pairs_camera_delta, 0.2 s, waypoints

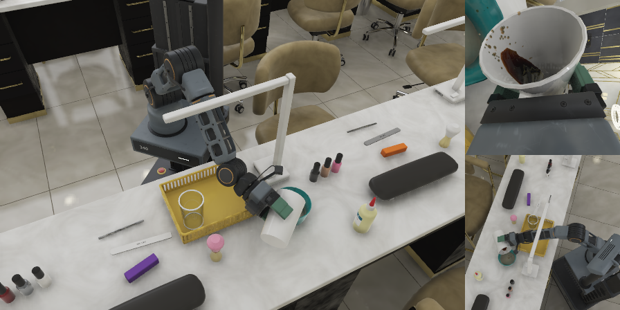R 134 173 1032, 73 66 -19, 17 -45 -88, 84. Camera 973, 2 -68 -73

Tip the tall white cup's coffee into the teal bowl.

position x=+1 y=-3 z=-2 rotation rx=-1.9 ry=-1.0 rz=+0.2 grip=-10
